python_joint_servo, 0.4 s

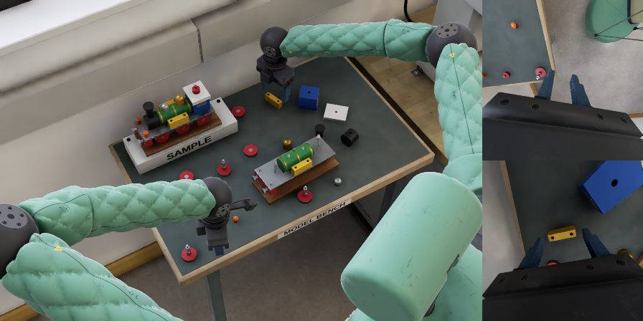R joints 86 52 -108 75 -87 68 110, 888 -502 52, 0 0 -100, -100 -6 0, 74. L joints 116 22 -130 127 92 -52 151, 556 11 173, 1 0 -100, -82 58 -1, 31. Torso joints 801. Base. Camera -73 438 1552, 45 -37 -81, -67 -74 -4
right.servo_j([1.495, 0.901, -1.883, 1.303, -1.526, 1.187, 1.916])
right.gripper.move(0.074)
left.servo_j([2.016, 0.376, -2.268, 2.213, 1.608, -0.916, 2.635])
left.gripper.move(0.031)
torso.move(0.801)
base.move(0.000, 0.000, 0.000)

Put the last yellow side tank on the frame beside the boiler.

right.servo_j([1.480, 0.891, -1.882, 1.285, -1.527, 1.176, 1.909])
